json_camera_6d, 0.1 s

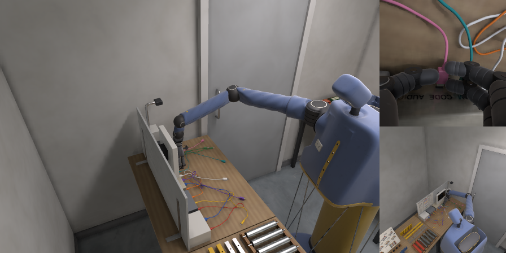R -89 296 1975, -4 94 34, 50 32 -80, 8, tips 0 -17 160, 15 12 160, -15 15 162. Base. Camera 1389, -3 -83 -56
{"arm": {"position": [-0.089, 0.296, 1.975], "rotation": [0.862, -0.140, 0.487, 0.505, 0.317, -0.803], "gripper": 0.008, "thumb": [0.000, -0.017, 0.160], "index": [0.015, 0.012, 0.160], "middle": [-0.015, 0.015, 0.162]}, "base": [0.000, 0.000, 0.000]}

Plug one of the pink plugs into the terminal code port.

{"arm": {"position": [-0.092, 0.297, 1.975], "rotation": [0.862, -0.140, 0.487, 0.505, 0.316, -0.803], "gripper": 0.000, "thumb": [0.000, -0.003, 0.151], "index": [0.015, 0.002, 0.155], "middle": [-0.015, 0.001, 0.154]}, "base": [0.000, 0.000, -0.001]}
